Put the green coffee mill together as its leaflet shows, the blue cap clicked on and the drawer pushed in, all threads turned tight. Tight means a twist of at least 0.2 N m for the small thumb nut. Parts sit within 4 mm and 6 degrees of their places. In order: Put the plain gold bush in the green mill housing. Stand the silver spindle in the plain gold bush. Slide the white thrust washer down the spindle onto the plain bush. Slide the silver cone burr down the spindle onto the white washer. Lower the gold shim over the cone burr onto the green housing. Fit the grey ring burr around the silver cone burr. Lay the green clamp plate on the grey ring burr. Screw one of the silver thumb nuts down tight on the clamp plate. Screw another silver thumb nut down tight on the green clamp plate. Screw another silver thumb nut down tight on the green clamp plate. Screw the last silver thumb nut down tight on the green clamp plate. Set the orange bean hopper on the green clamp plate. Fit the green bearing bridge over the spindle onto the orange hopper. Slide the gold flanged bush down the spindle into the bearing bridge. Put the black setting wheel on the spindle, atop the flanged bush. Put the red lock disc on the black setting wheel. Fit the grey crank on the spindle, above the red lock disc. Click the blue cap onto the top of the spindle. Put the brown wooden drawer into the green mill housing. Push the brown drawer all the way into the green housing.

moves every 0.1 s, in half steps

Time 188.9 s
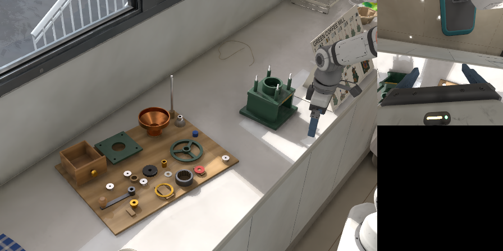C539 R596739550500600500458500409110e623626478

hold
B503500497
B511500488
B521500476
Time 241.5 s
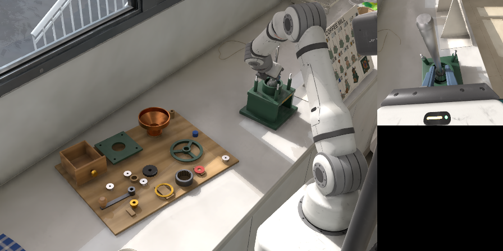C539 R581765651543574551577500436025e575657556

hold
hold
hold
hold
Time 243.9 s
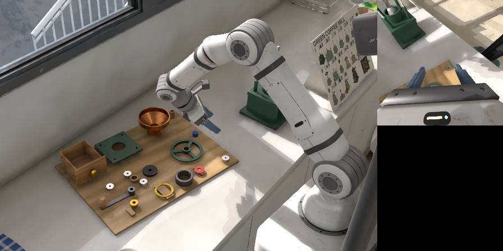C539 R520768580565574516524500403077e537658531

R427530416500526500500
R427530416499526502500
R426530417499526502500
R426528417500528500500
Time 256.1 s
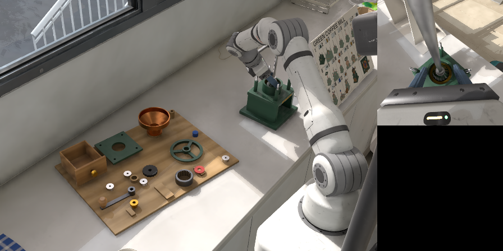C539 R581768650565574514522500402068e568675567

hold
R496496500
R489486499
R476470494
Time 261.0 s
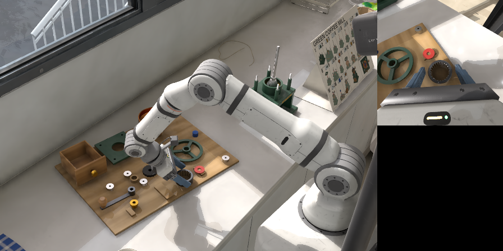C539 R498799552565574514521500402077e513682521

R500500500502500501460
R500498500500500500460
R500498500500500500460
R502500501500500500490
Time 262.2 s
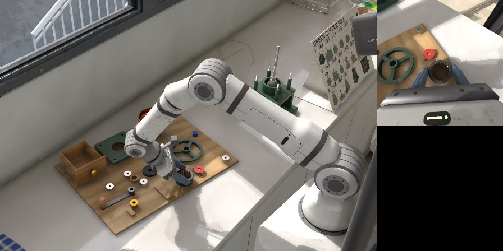C539 R498798552565574515522500402060e513682521

R508446506
R516426517
R530420537
R548424555
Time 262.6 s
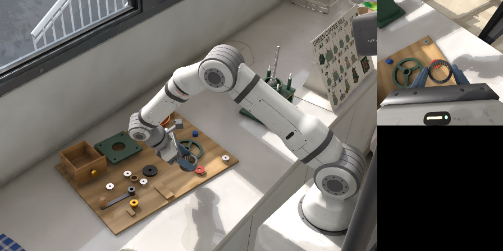C539 R503784557565575515522500402060e519672521

R558432570
R561434573
R562436571
R560434571
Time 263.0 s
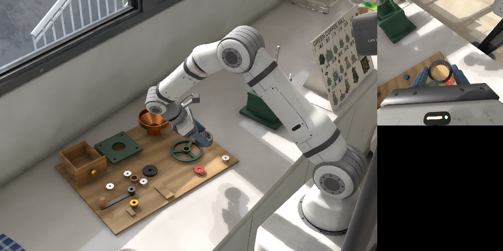C539 R515770572565575514521500402060e531661527

R560434571
R560434571
R562436571
R561436573
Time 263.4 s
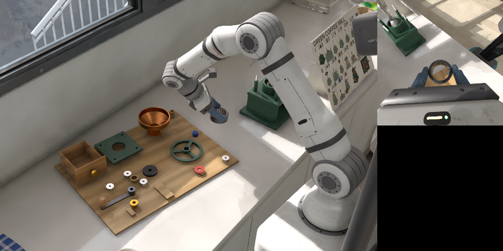C539 R528757588565575514522500402060e542654531

R559436572
R560434571
R560434571
R560436571
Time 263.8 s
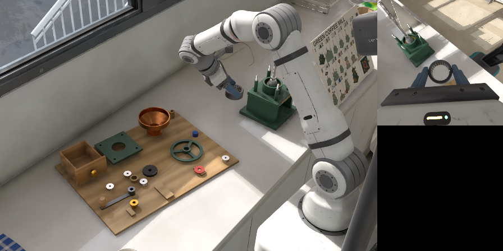C539 R541743603565575515522500402060e553649534

R559436572
R560436571
R562434571
R562434571
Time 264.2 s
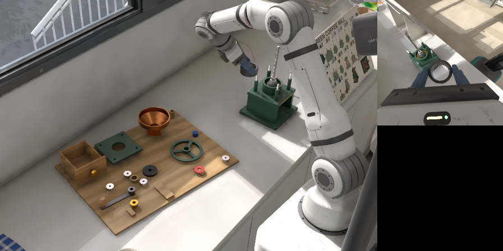C539 R554730618565575515522500402060e561647538

R561438573
R562446574
R567458579
R569474582
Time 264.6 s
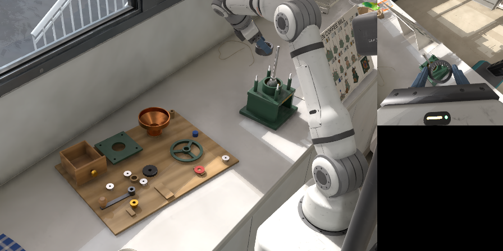C539 R567720634565575515522500402060e567649544

R571492583
R569506582
R554522565
R535538541
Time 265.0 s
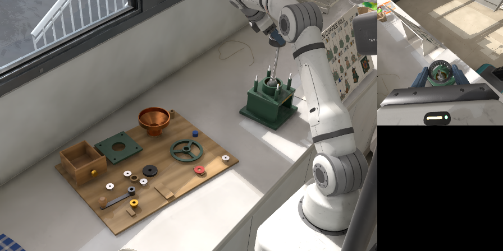C539 R580723649565575515522500402060e572656554

R515556519501500498500
R504572505
R500592500
R499602497
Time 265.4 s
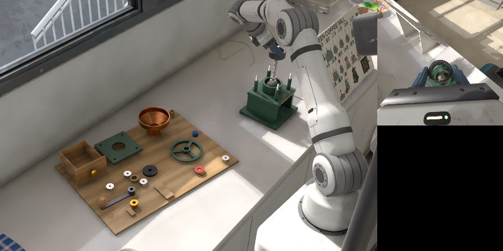C539 R581739651565574515521500402060e571662559

R499594497
R499576497
R499550497
R499530497
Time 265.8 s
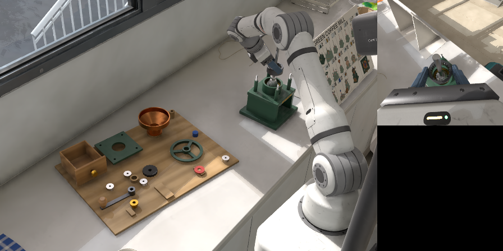C539 R581754650565574515521500402060e570667563

R500514500
R500506500
hold
hold
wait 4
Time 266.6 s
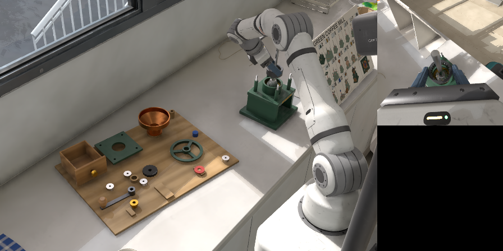C539 R581755650565574515521500402060e569668564

hold
R500500500
R500506500
R500510500
R500510500
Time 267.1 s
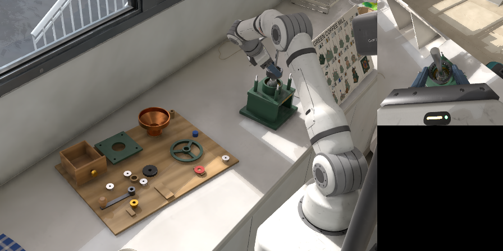C539 R581757651565574515521500402060e569669564

R500510500
R500510500
R499510497
R499510497
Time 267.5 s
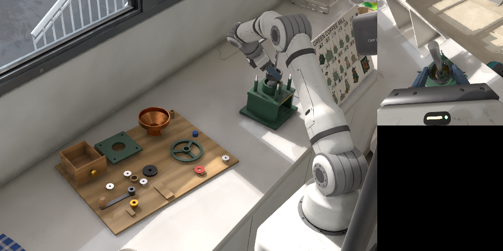C539 R581759650565574515521500402060e569670565

R500510500
R500510500
R500510500
R500510500
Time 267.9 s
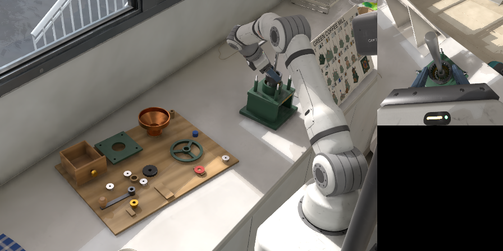C539 R581762650565574515521500402060e569671565

R500510500
R500510500
R501510498
R501510498
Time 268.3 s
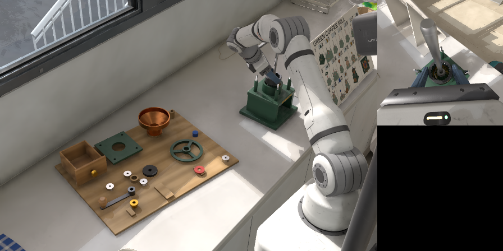C539 R581764651565574515521500402060e569672566

R500510500
R498510499
R498510499
R500512500
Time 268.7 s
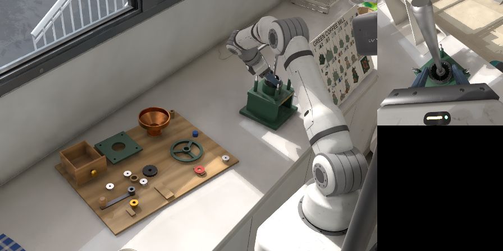C539 R581767650565574515521500402060e568674567

R502512501
R500508500
R500506500
R500504500
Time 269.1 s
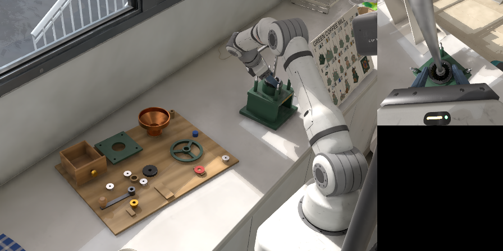C539 R581768650566574515521500402060e568675567

hold
hold
R500500500
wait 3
R500500500500500500500
hold
R500500500500500500510
R500500500500500500508
hold
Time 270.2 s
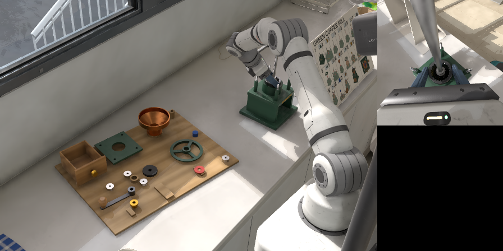C539 R581768651566574514521500402064e568675568

hold
R496496498
R490488497
R476470494
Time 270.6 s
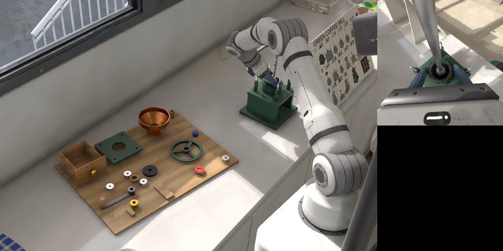C539 R580767650566574514521500402068e568674567

R457450491
R438438485
R420440475
R411458468499490502482
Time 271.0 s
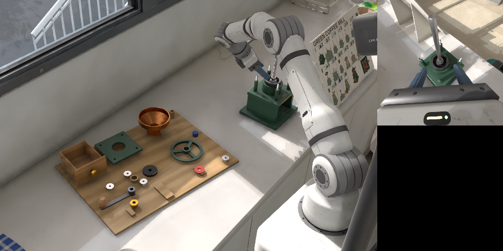C539 R568756647566574514521500402068e563670562

R411482468501468503500
R411504464498454504500
R405514458498450504500
R397520456497452505500
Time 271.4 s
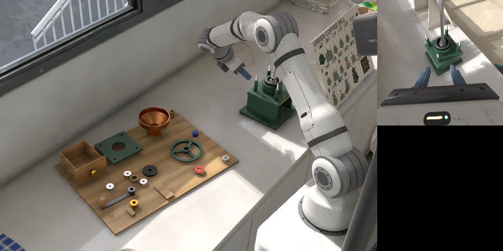C539 R549755640558576531548500412050e556663553

R395522455497452505500
R396522453496452503500
R394520452496452503500
R392522451496452503500
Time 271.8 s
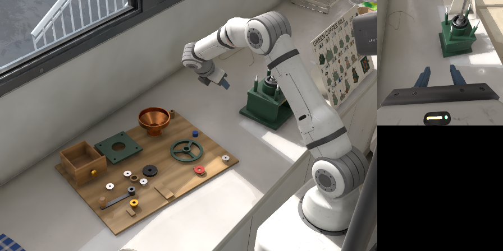C539 R526760630542577547575500434050e549659544

R394522452495452504500
R395522451495454504500
R395520451496454503500
R393522450496452503500
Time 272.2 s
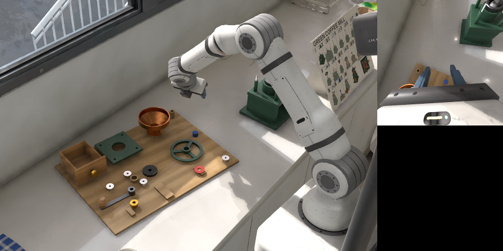C539 R504764619523579556593500463050e542658537

R393522450496452503500
R393520450495452502500
R392520447496452500500
R392522447496452500500
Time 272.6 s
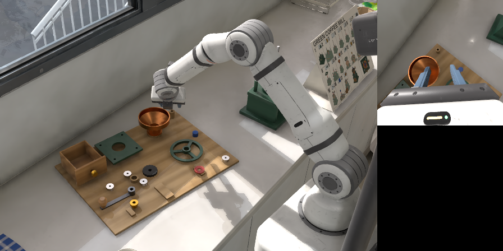C539 R481769609502581558600499497050e535660532

R392522447495452502500
R394520448495452502500
R395520446496452500500
R396522444496452500500
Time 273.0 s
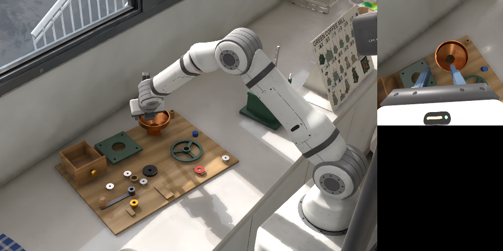C539 R459773597483583553595499531050e529664528

R398522445496450500500
R406526452496452498500
R417534456496458498500
R431544463497472501500
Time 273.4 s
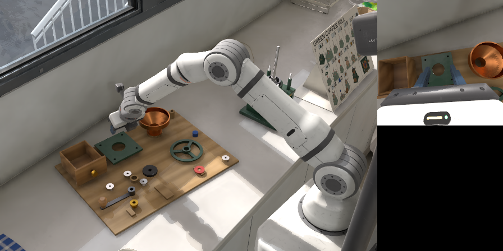C539 R439779587468585543579499561050e522672526

R445556471499486502500
R458558480
R474546489
R488528493
